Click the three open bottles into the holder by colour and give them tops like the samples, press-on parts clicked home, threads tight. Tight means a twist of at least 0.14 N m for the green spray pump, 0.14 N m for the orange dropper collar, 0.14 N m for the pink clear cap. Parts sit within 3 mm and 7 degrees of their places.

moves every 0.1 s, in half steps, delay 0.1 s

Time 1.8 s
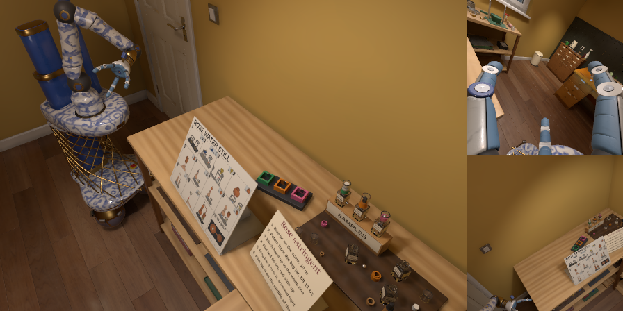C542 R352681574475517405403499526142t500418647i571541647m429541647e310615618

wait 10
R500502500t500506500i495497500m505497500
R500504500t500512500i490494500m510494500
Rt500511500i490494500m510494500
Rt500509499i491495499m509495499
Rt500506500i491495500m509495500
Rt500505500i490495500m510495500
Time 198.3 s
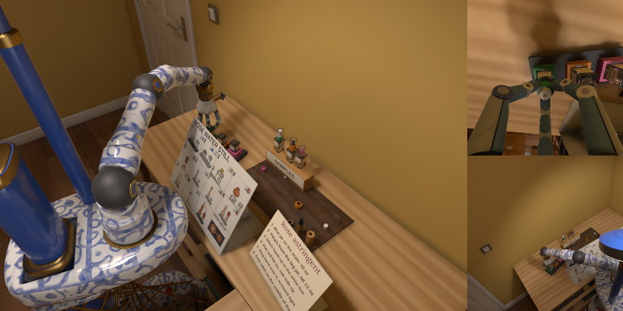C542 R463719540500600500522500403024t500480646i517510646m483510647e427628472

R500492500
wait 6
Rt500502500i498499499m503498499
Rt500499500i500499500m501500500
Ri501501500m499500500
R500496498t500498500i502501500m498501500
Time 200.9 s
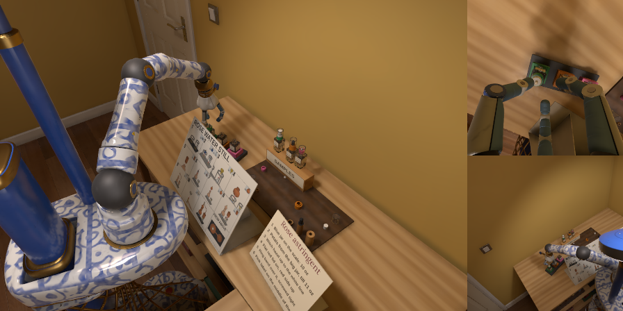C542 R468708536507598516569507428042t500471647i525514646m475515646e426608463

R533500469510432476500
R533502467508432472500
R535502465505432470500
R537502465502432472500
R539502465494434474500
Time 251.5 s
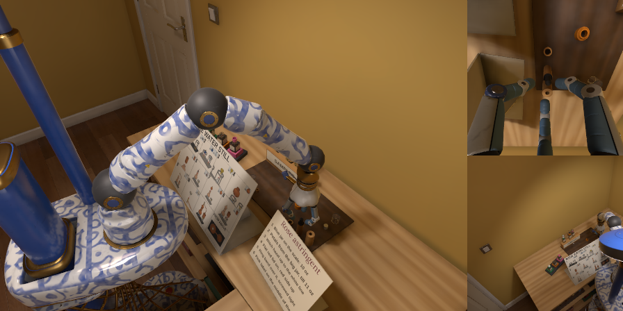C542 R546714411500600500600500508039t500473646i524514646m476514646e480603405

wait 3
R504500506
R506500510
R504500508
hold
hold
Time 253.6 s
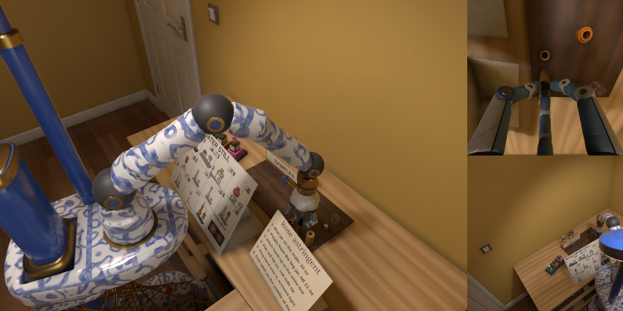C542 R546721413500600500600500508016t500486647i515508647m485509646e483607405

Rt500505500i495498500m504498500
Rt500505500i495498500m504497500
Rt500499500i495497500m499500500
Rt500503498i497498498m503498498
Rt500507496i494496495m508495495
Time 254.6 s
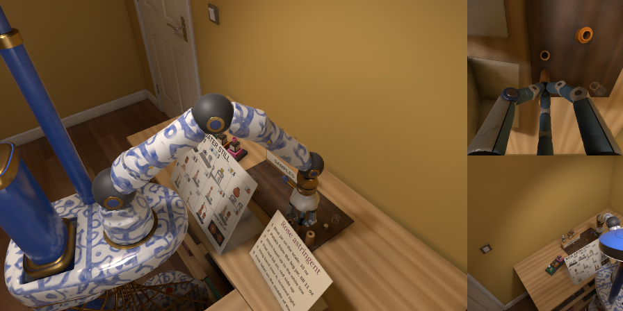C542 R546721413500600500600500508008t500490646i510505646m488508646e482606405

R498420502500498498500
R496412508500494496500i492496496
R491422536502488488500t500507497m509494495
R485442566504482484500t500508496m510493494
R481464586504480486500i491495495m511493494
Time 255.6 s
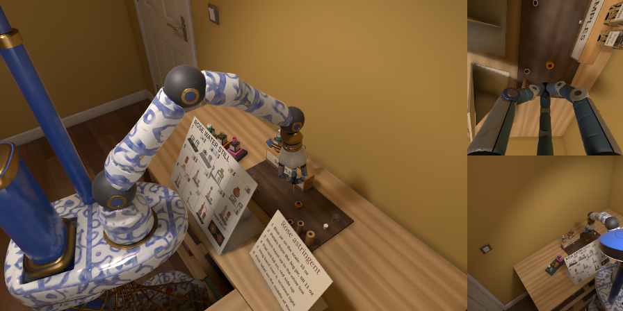C542 R540698442511599504594488531007t500491646i510505646m488507646e468593415

R482516596502482500500
R482522594502482498500
R480532590504482496500
R479542586506482492500
R485556572508482486500
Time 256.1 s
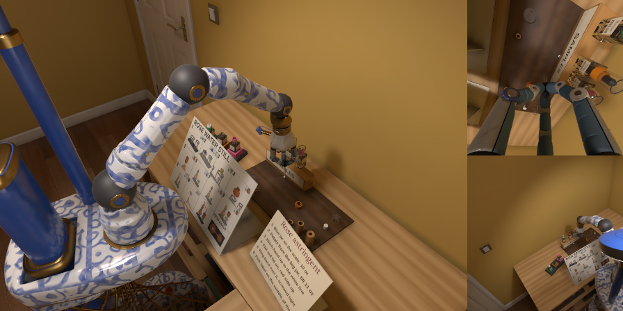C542 R535704467512599507588486546007t500491646i510505646m488507646e469599426

R487568556510484484500
R493566532508488486500
R496554512504494492500
R498532502502498496500
R500510500
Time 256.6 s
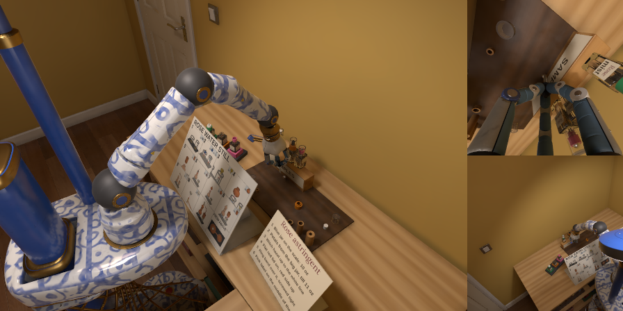C542 R533719477521597514580475554007t500491646i510505646m488507646e470605431

hold
hold
hold
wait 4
R504504504
R508510506
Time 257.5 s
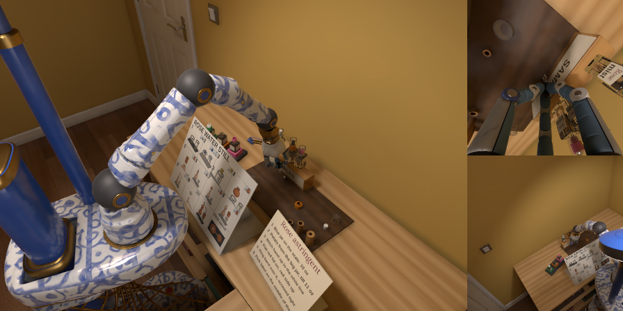C542 R533720478522597514580474554007t500491646i510505646m488507646e471605432

R510512508
R508508506
R506504506
R506502504
R504502502
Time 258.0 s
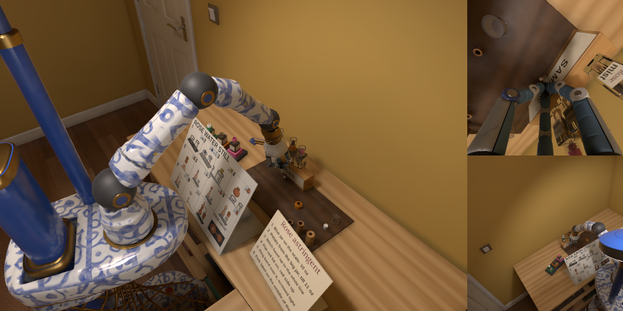C542 R535722479521597514580474554007t500491646i510505646m488507646e472608433

hold
Rt499508496i490496495m511492494
hold
hold
hold
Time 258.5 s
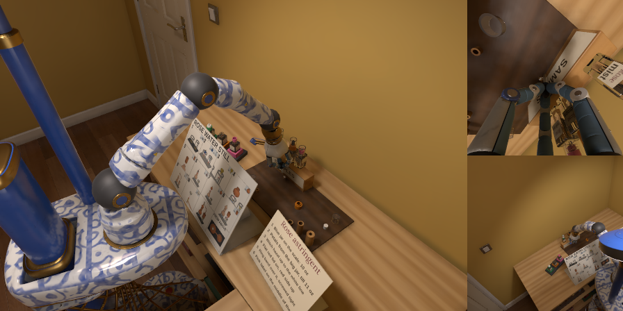C542 R536722479522597514580474554007t500491646i509506646m488507646e472608433

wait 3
R502498498
R504498496
R504498496
R504500496
R504500494
R504500494
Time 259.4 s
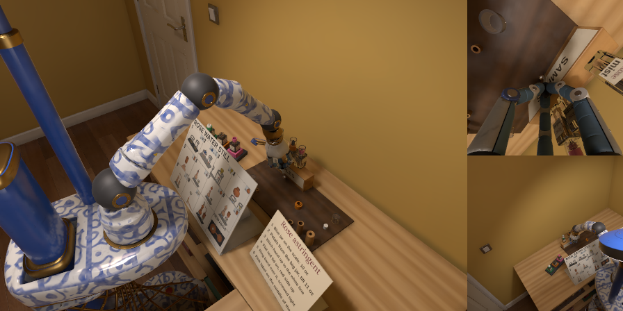C542 R537722478521597514580474554007t500491646i509506646m488507646e473608432

R502500494t499508496i491496495m512493493
R502500494
hold
R502498498
hold
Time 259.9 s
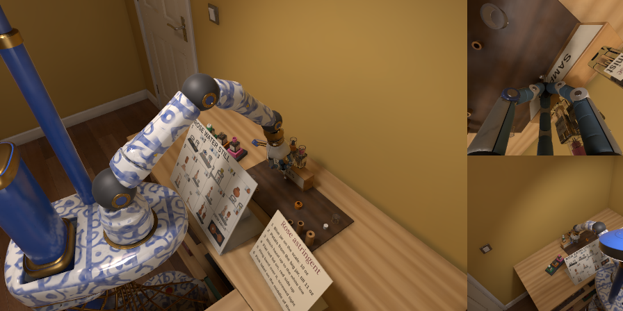C542 R537722477522597514580474554007t500491646i510506646m488507646e473608431

hold
hold
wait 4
R502500498
R502500494
R500500492
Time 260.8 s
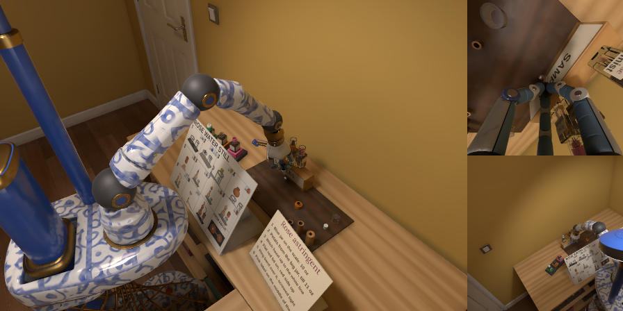C542 R538722477522597514580474554007t500491646i510506646m488507646e474608431

R500500492
R500500490
R502500490
R502498490
R500500490
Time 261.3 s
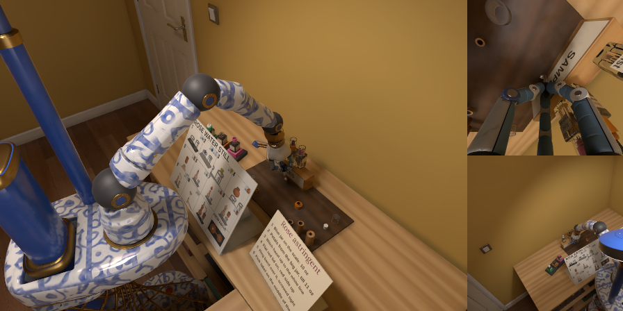C542 R538722475522597514580474554007t500491646i510506646m488507646e474607430

R500500490
R500500490
R502500492
R502500492
R500498492t499508496i492497496
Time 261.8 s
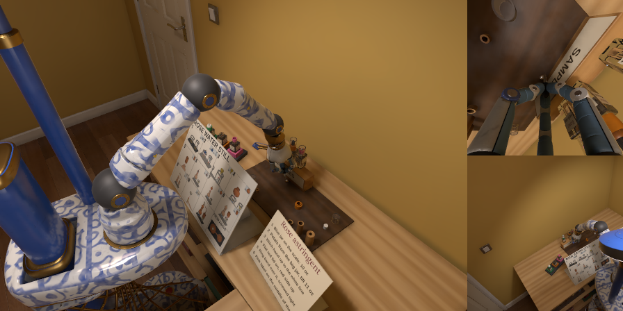C542 R538722472522597514580474554007t500491646i510506646m488507646e474607428

R500498494
hold
hold
hold
hold
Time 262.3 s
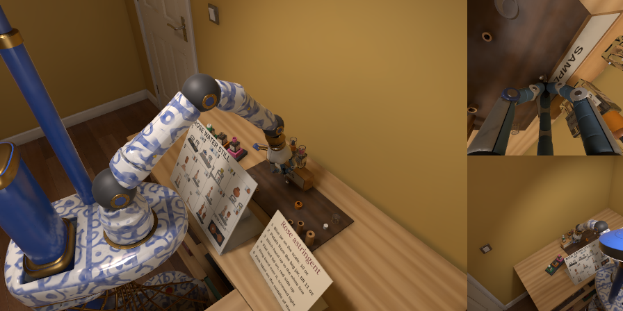C542 R538722471521597514580474554007t500491646i510506646m488507646e474606428

hold
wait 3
R504500500
R508500502
R510500500
R512500496
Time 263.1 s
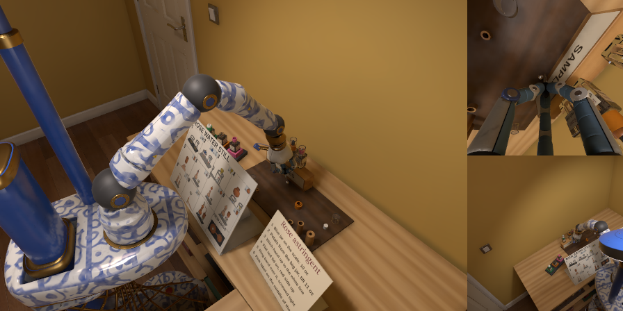C542 R539722472521597514580474554007t500491646i510506646m488507646e475607428

R512500494
R508500492
hold
R498498494
R496498496
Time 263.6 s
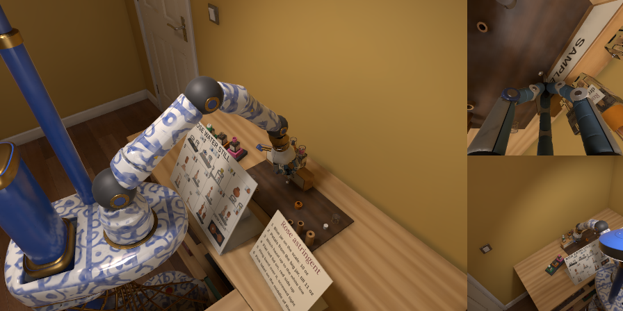C542 R541722470521597514580474554007t500491646i510506646m488507646e476608427

R494500494
R492500494
R492500494
R490498494
R490498494
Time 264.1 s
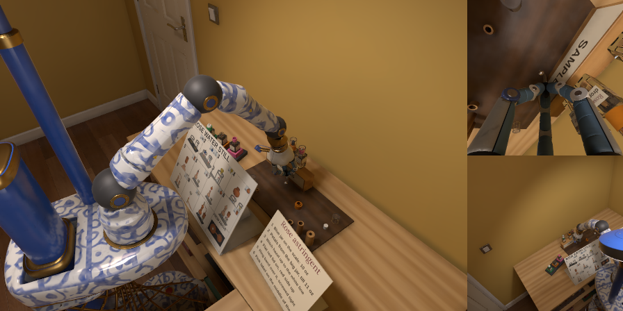C542 R539722469522597514580474554007t500491646i510506646m488507646e475606426

R490498492
R490500492
R490500494
R490500494
R492500494
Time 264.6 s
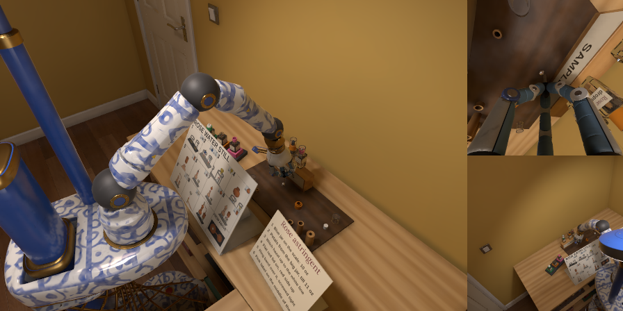C542 R536722467522597514580474554007t500491646i510506646m488507646e474604426

R492500494
R492500494
hold
R498500498
R498500498
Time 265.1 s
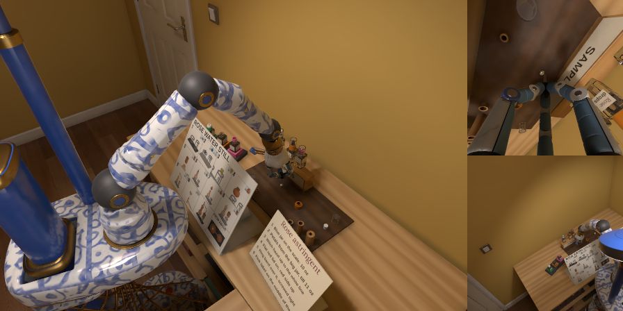C542 R535722466522597514580474554007t500491646i510506646m488507646e473603425

hold
hold
hold
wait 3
R496470502500498500500
R490440508500496498500
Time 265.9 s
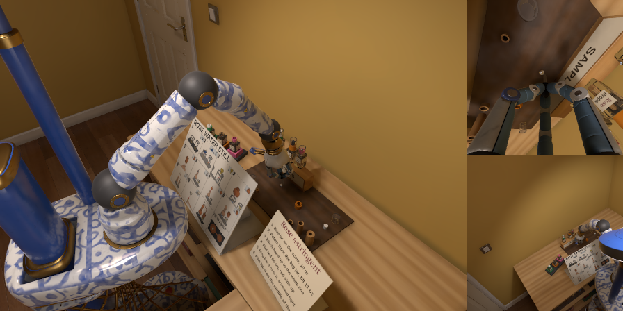C542 R534721466521597514580474554007t500491646i510506646m488507646e472602425

R472420526502490494500
R453418549504484492500
R435428567506482490500
R427442575508482492500
R423454581506480496500
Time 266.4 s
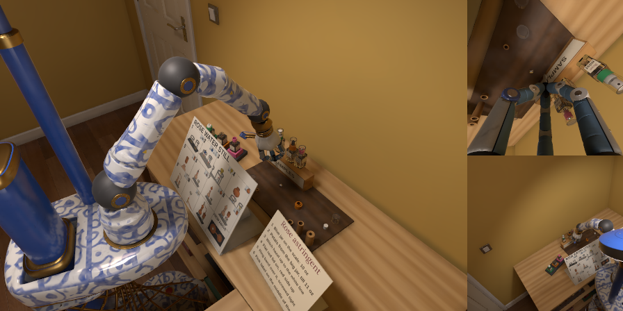C542 R524702477526594520572467562007t500491646i510506646m488507646e458590424

R421462585504480498500
R417470587502480500500
R417476587500482502500
R417480587500482502500
R417484589500482502500
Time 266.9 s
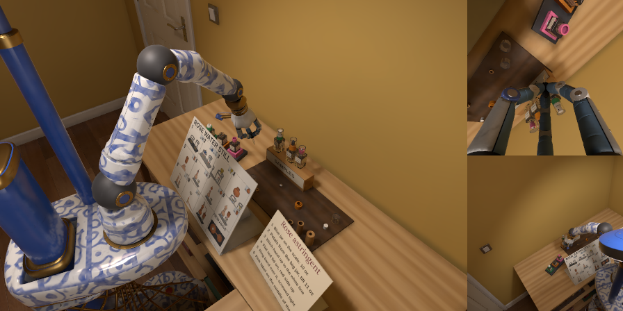C542 R503694499523594526560465572007t500491646i510506646m488507646e448587430

R417488589494480504500
R419492589486480508500
R421502589474478514500
R427514583464478519500
R451532559468484517500
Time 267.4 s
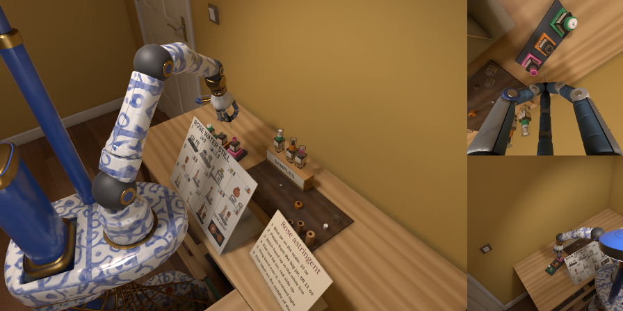C542 R481692522511598516547480586007t500491646i510506646m488507646e446598447

R475542530478490512500
R492528508488496506500
R498510500496498502500
hold
hold
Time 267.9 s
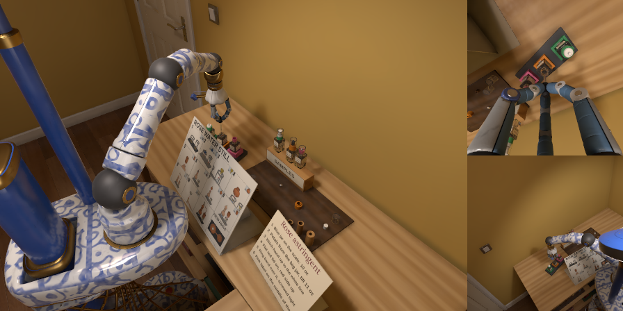C542 R475699528503600502542497591007t500491646i510506646m488507646e448607454

hold
hold
R500498502
R502498502
hold
hold
